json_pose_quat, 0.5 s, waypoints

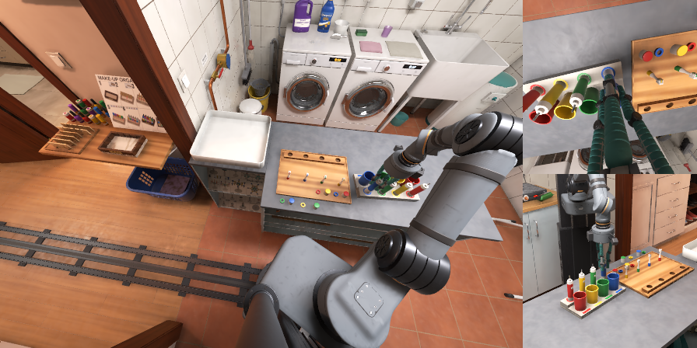R 598 -23 113, 0 0 -100, -87 49 0, 25. Base. Camera -5 207 839, 41 29 -87, 57 -82 0
{"arm": {"position": [0.598, -0.023, 0.113], "rotation": [0.001, 0.504, -0.864, 0.000], "gripper": 0.025}, "base": [0.000, 0.000, 0.000]}

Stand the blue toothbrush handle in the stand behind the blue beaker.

{"arm": {"position": [0.598, -0.023, 0.102], "rotation": [0.001, 0.506, -0.863, 0.001], "gripper": 0.019}}
